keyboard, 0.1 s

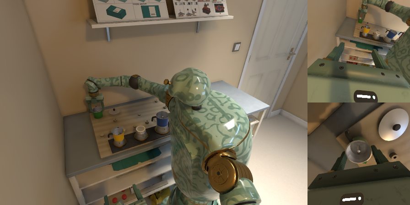R -402 707 1026, 0 100 0, 99 0 12, 73. L -103 547 316, -38 31 87, 91 -2 41, 82. Base. Camera 1637, 0 53 85, 100 0 0

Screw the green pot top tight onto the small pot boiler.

R> d1 r6 s1 q1 x10
